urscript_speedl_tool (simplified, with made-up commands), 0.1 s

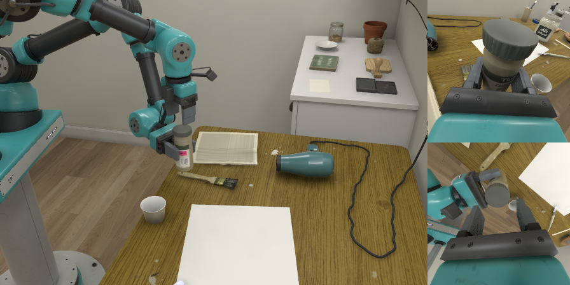R -105 509 1026, -1 100 1, 65 1 -76, 63. L -104 625 1030, 70 12 -70, -71 0 -70, 52. Camera 758, -1 51 86, 100 3 0

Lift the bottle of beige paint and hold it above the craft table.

right: speedl(in_tool([0.000, 0.000, 0.000, 0.00, 0.00, 0.00]), a=5)
right: rq_move(83)
left: speedl(in_tool([0.000, 0.000, 0.000, 0.00, 0.00, 0.00]), a=5)
left: rq_move(135)
